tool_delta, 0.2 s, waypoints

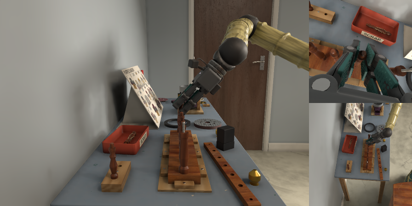R 84 165 725, -68 73 6, 8 0 100, 15. Camera 321, -1 21 98, 100 3 0

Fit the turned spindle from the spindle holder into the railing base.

R490501510500500500492
